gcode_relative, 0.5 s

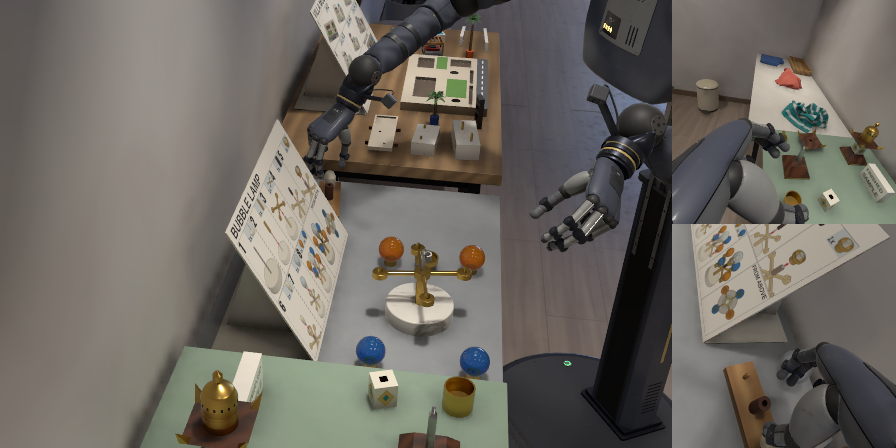R 552 -351 895, 0 0 -100, 95 32 0, 50, tips 15 14 124, 24 79 125, 6 80 125, -10 40 66, -21 39 60. L 476 342 1151, 75 -21 -63, -30 -95 -4, 64, tips 15 -7 125, 24 -86 125, 6 -86 125, -10 -40 66, -21 -39 60. Camera 1175 1264 1864, -31 -78 -54, -93 36 2

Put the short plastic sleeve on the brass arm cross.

T1 G91 G1 X0.9 Y1.4 Z-37.9 A-0.1 B0.5 C0.0 S36.1
T1 M100 (thumb) 0.1 6.6 0.1
T1 M100 (index) 0.0 -8.2 0.0
T1 M100 (middle) 0.2 -8.8 0.0
T2 G91 G1 X0.0 Y0.0 Z0.0 A0.0 B0.0 C0.0 S64.0
